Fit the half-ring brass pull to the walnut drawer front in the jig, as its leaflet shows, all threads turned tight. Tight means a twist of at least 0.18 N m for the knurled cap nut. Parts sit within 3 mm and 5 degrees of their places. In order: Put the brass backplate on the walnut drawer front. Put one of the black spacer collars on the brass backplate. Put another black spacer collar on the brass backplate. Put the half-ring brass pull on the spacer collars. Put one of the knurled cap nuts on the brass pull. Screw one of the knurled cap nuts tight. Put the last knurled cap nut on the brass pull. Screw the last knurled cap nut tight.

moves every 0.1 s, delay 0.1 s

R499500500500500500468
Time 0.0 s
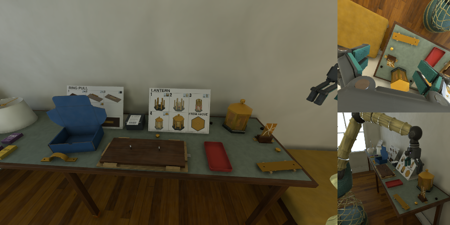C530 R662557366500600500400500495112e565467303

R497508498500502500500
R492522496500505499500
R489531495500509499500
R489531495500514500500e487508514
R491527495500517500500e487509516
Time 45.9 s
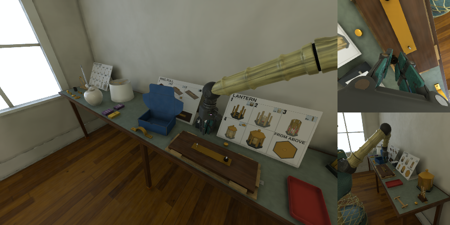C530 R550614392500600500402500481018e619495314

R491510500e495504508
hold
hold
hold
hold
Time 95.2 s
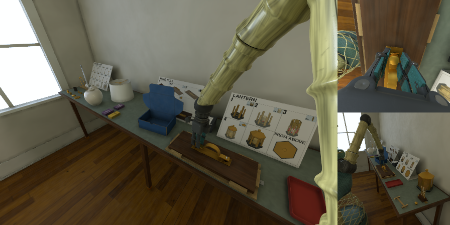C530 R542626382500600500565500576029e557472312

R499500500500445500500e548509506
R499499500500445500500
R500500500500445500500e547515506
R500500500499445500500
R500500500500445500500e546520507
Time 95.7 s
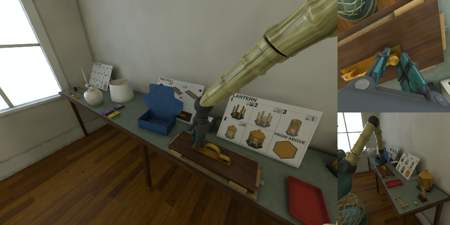C530 R542626382500600500466500594029e582477314

R500500500500445500500e545522506
R499500500500445500500e542524506
R499500501500445500500e539525506
R500500500500445499500e537526506
R500500500500445499500
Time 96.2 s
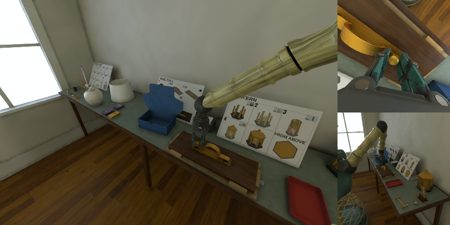C530 R542626382500600500402500518029e605489317

R500500499500446500500e530526505
R499500500500445500500
R500500500500445500500e526525504
R500500500500445500500
R499500500500445500500e520523504
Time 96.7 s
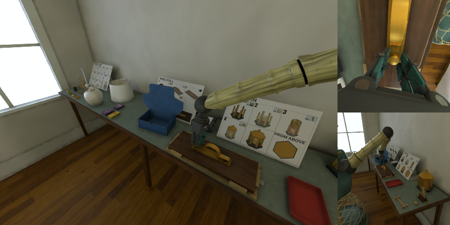C530 R542626382500600500435500424029e621503320

R499500499500447499500e518523504
R500500500500448499500
R500500500500448500500e514519503
R499500500500447500500
R499500500500447500500e511517502
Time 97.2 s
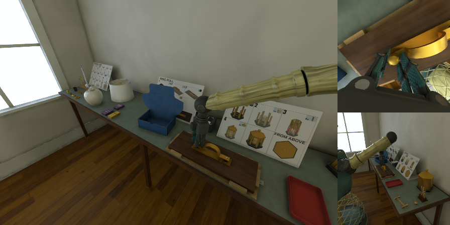C530 R542626382500600500529500404029e631515322

R500500499500447499500
R500500500500447500500e510517502
R500500500500454500500
R500500500500474500500
hold
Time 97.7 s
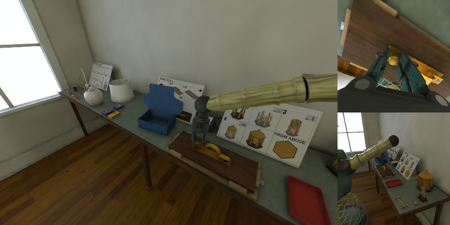C530 R542626382500600500593500464029e636523322

R499500499500499500500
R499500500
hold
R499500500500507500483e500501501
R500500499500527500500
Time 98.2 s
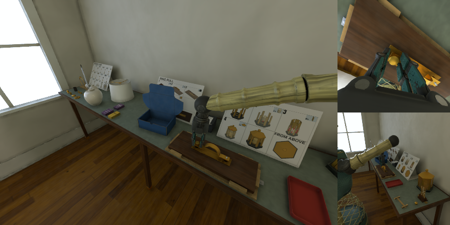C530 R542626382500600500594500466029e636523323

R500500500500545500500e493488498
R500500500500552500500
R500499500500553500500e490484498
R500500500500552500500
R500500500500553500500e488483498
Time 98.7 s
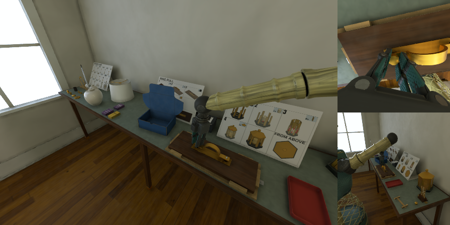C530 R542627382500600500536500407022e633517322

R500500500500553500500
R500499500500553500500e486481497
R500499500500554500500
R500499500500554500500e481478496
R500500500500555500500
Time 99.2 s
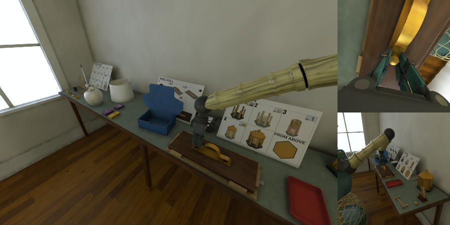C530 R542627382500600500440500420022e625507321

R500500500500556500500e476476496
R500500500500555500500
R500500500500555500500e471475496
R500500500500555500500
R500500500500555500500e465475495
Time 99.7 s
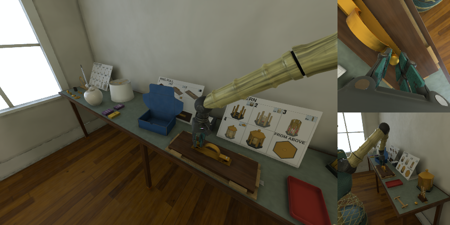C530 R542627382499600500401499512022e612494318

R500500500500555500500
R500500500500556500500e458476494
R500500500500556499500
R500500500499554499500e455480495
R500500500500543499500
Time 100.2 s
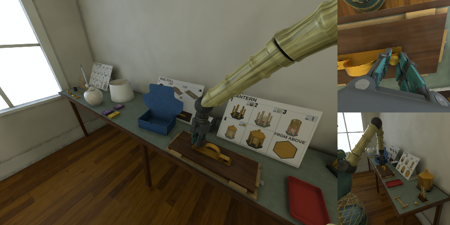C530 R542627382499600500460499592022e591481315

R500500500500489500500
hold
hold
hold
hold
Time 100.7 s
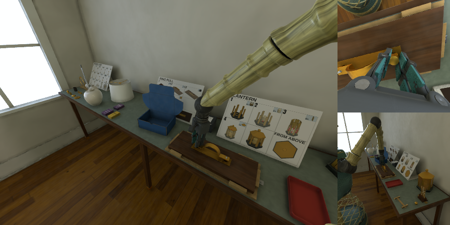C530 R542627382499600500461500592022e587480315

R499500500500502500500
R499500500500506500500
R499500500500508500500
R499500500500508500500e496498499
hold
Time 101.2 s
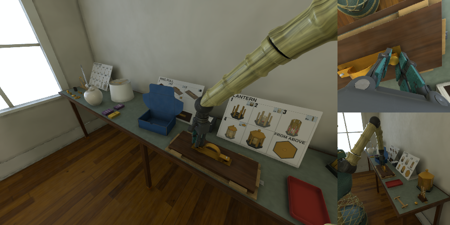C530 R542627382500600500469500595021e586479315

hold
R499500500500505500500
R499500500500509500500
R499500500500510500500
R499500500500509500500
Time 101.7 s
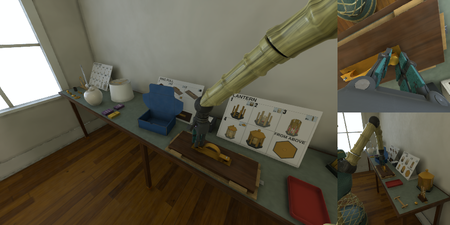C530 R542627382500600500479500598021e584478315

hold
R499500500500502500500
hold
hold
R499500500500501500510
R499500500500501500507
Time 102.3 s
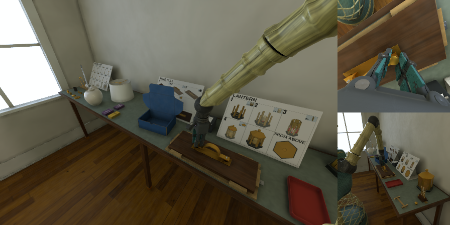C530 R542627382500600500484500599021e581477314

hold
hold
hold
hold
R501485500e508495490
R505471500e514490481
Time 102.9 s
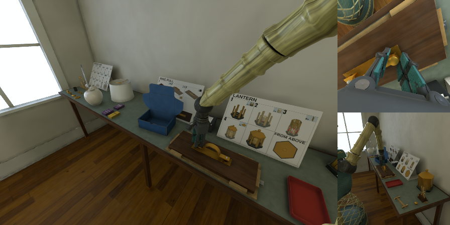C530 R542626382500600500485500599029e581477314

R520468502e522490479
R534475506e529495481
R544488508500500500500e533502486
R549498508e532507491
R549504508e530509495
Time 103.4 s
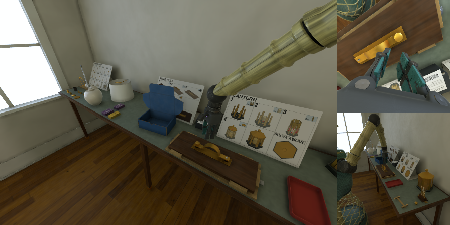C530 R558614385499600500485500599029e594474305

R548508508e528511498
R545509508e525511499
R539509506e521510499
R523505504e511506500
Re502501500
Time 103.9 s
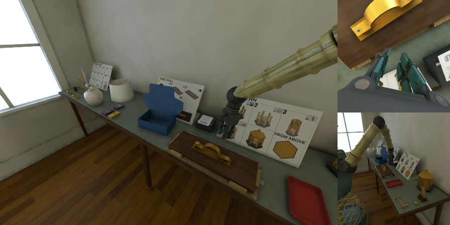C530 R582618389499600500485500599029e610480303

hold
hold
hold
B500500493
B500500482
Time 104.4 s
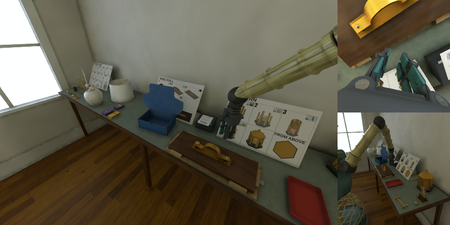C530 R582618389500600500485500599029e610481303

B500500469
R502500499 B500500458
R502500499 B500500447
B500500438
R500499499 B500500431
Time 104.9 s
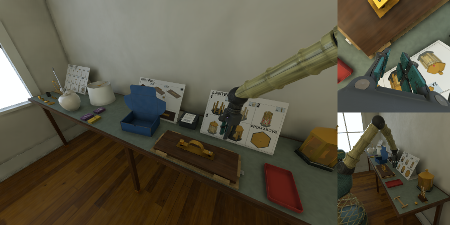C530 R583618389500600500485500599029e608481305

R500499499 B500500426
B500500424
R500500499 B500500424
B500500427
B500500430
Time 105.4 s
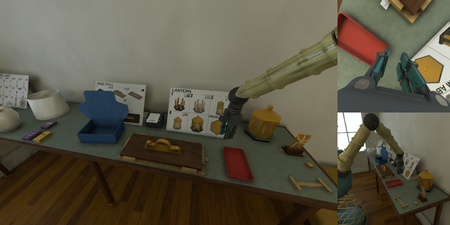C530 R583618388499600500485500599029e608481305

B500500437
R499499500 B500500446
B500500457
B500500468
R498500501 B500500481
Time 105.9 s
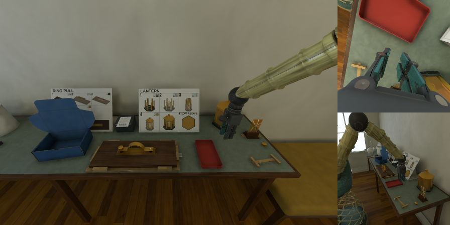C530 R583618388499600500485499599029e610481304

hold
R497500501
hold
hold
hold
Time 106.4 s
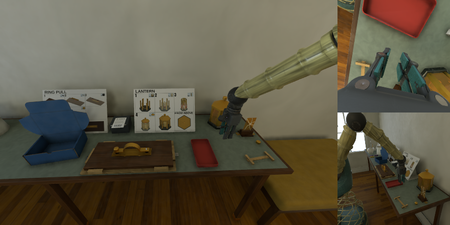C530 R582618389500600500485500599029e610481303

R514501502500496500523
R527503505500492499500
R530504505500488500500e526514497
R525503505500484500500e528515496
R521502503500483499500e526515495
